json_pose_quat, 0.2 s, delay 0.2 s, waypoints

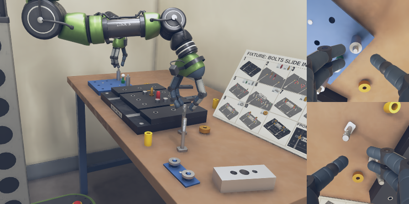R 380 -385 140, 0 1 -100, -44 90 1, 27, tips 0 -23 145, 12 21 147, -12 21 146. L 449 340 110, 0 0 -100, 83 56 0, 36, tips 0 27 146, 12 -26 147, -12 -26 147. Base. Camera -77 -1020 413, 45 83 -33, 88 -46 5
{"right": {"position": [0.380, -0.385, 0.140], "rotation": [0.000, 0.225, -0.974, -0.006], "gripper": 0.027, "thumb": [0.000, -0.023, 0.145], "index": [0.012, 0.021, 0.147], "middle": [-0.012, 0.021, 0.146]}, "left": {"position": [0.449, 0.340, 0.110], "rotation": [0.000, 0.466, 0.885, -0.001], "gripper": 0.036, "thumb": [0.000, 0.027, 0.146], "index": [0.012, -0.026, 0.147], "middle": [-0.012, -0.026, 0.147]}, "base": [0.000, 0.000, 0.000]}

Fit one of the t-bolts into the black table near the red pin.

{"right": {"position": [0.370, -0.410, 0.131], "rotation": [0.001, 0.218, -0.976, -0.001], "gripper": 0.026}, "left": {"position": [0.449, 0.339, 0.110], "rotation": [0.002, 0.465, 0.885, -0.001], "gripper": 0.035, "index": [0.012, -0.025, 0.147]}, "base": [0.000, -0.001, 0.000]}
